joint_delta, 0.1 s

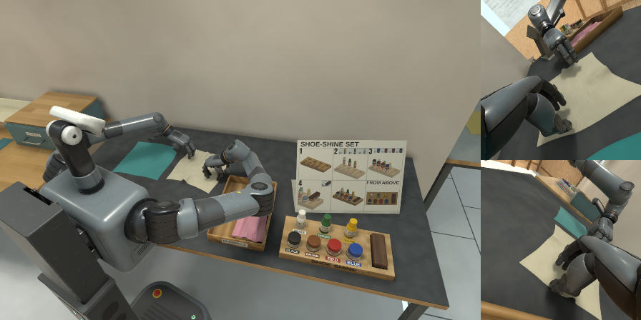R joints 66 51 -79 78 -50 53 101, 543 -28 33, -1 12 -99, -12 99 12, 31, tips 17 20 125, 25 67 125, 6 68 125, -13 40 67. L joints 49 62 -50 90 113 -56 -55, 602 173 34, 3 -18 -98, -22 96 -18, 30, tips 16 -20 124, 25 -67 124, 6 -67 124, -13 -40 67. Torso joints 584. Base. Camera -230 -667 994, 64 40 -66, 51 -86 -3

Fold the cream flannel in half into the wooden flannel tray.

R517496494514490496527501t499503499i500503500m500502500r500500500 L531475489477483484518501t500497499i500497500m500497500r500500500 B500500500
